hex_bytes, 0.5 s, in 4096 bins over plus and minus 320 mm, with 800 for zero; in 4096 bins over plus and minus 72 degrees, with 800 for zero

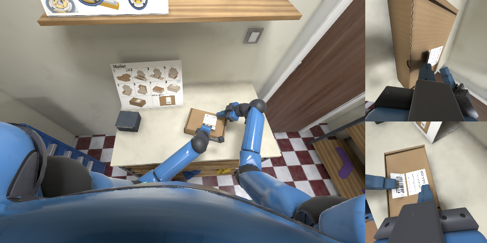R 222 708 449, -58 76 29, 36 -8 93, 0. L 152 728 372, 35 63 69, 18 -77 61, 0. Base. Head 8 60. Camera 825, 1 87 49, 100 -1 0

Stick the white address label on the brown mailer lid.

8407E792180E7FF7F4FFF800800800800800800FFF800800800800800
